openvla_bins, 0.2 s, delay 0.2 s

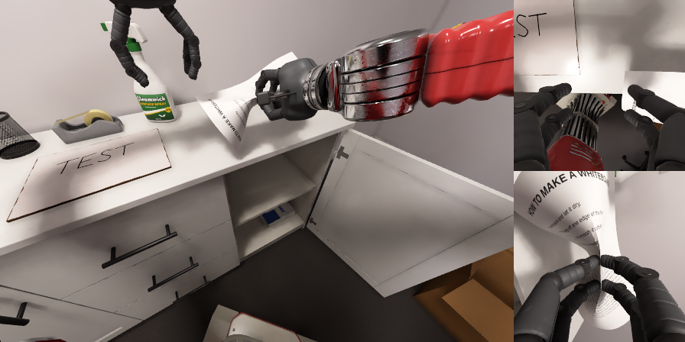R 24 -168 383, -45 -30 84, -18 -89 -41, 0, tips 18 -5 146, 18 7 146, -18 8 146, -18 -6 146. L -171 -188 326, 0 72 70, 88 -34 34, 69, tips 18 43 147, 18 -43 147, -18 -43 146, -18 43 146. Head 16 44. Camera 1118, 0 -72 -70

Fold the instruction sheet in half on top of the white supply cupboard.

124 141 149 145 121 135 1 128 128 128 128 128 128 128 128 128 128 128 128 128 128 127 128 128 128 141 128 128 128 128 128 128 128 128 128 128 128 128 128 128
